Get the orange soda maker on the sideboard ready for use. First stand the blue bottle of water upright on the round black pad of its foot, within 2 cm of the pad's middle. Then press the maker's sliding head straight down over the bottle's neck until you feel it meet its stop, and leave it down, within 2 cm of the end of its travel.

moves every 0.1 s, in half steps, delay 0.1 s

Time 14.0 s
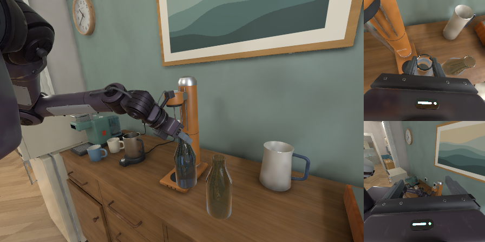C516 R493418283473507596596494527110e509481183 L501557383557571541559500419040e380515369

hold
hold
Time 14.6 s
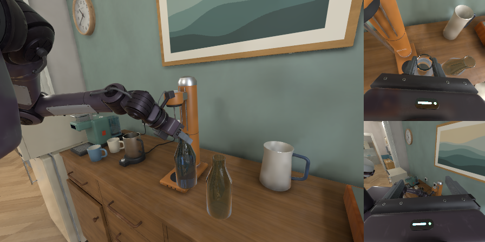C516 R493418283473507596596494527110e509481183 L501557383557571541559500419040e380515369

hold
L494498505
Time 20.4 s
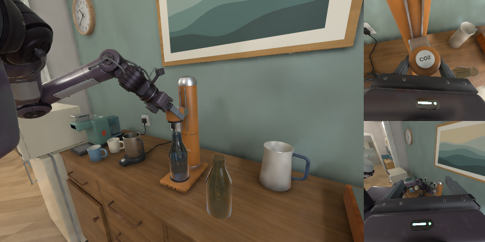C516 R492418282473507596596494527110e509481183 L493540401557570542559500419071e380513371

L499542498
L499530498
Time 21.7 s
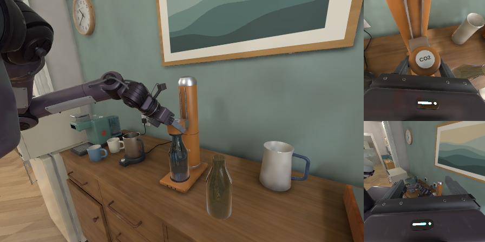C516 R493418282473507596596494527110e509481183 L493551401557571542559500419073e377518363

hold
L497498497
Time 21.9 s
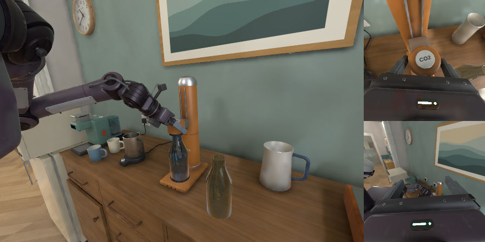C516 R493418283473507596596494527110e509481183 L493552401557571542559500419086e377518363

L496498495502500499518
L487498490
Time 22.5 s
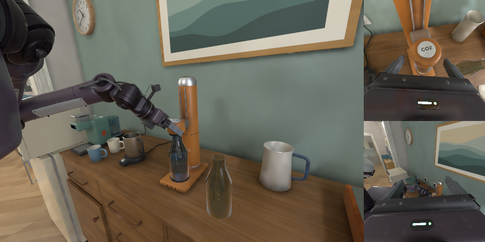C516 R493418283473507596596494527110e509481183 L486552397558571541558500419104e373518355

L416498489500520500500e481516380
L415500495500522500500e492510400
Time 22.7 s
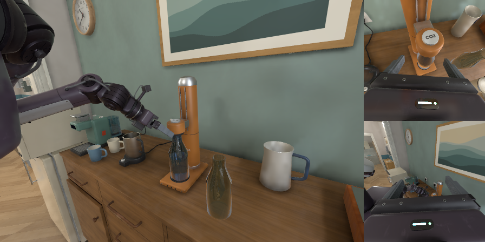C516 R492418282473507596596494527110e509481183 L478552395560571538554500416104e369520342

L425502497500520500500e500508428
L445502499500514500500e505506456
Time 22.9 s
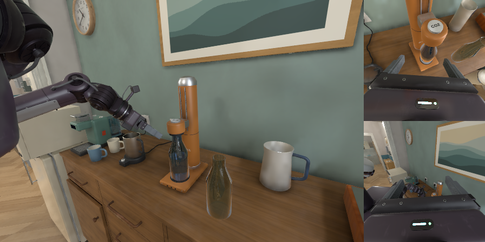C516 R492418282473507596596494527110e509481183 L469551395563570533547500412104e368521330

L467500501500510500500e506506479
L484500500
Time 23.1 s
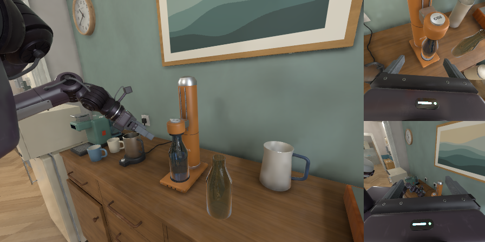C516 R492418282473507596596494527110e509481183 L464552394564570530542500409104e368522324

L494500499
hold
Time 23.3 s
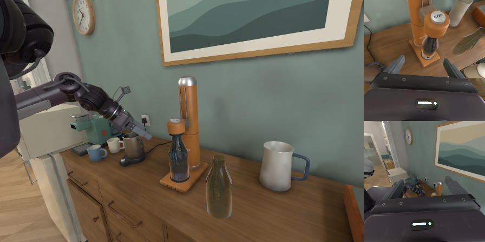C516 R493418283473507596596494527110e509481183 L463552395565570529541500409104e369522323

hold
hold
hold
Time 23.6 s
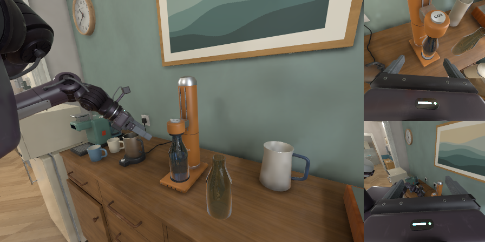C516 R493418282473507596596494527110e509481183 L463552395565570529541500409104e369522323

L498500501
hold
hold
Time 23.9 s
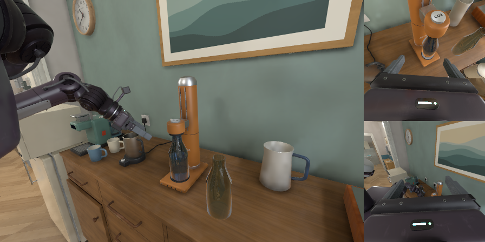C516 R492418282473507596596494527110e509481183 L463552395565570529541500409104e369522323

hold
hold
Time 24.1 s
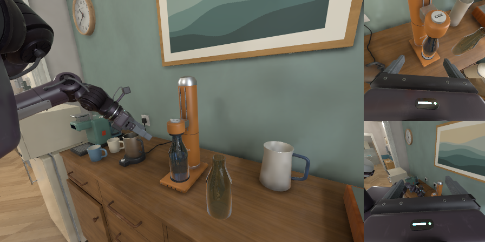C516 R493418282473507596596494527110e509481183 L463552395565570529541500409104e369522323

hold
hold
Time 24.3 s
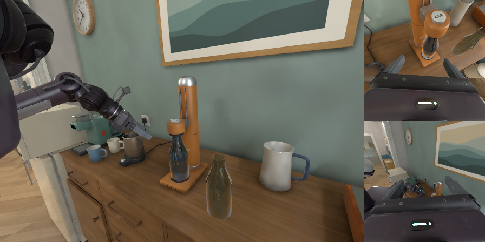C516 R493418282473507596596494527110e509481183 L463552395565570529541500409104e369522323

hold
hold
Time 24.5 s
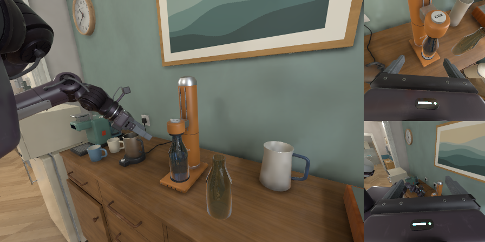C516 R493418282473507596596494527110e509481183 L463552395565570529541500409104e369522323

hold
hold
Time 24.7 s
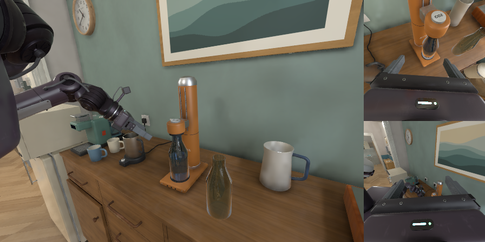C516 R493418282473507596596494527110e509481183 L463552395565570529541500409104e369522323

done
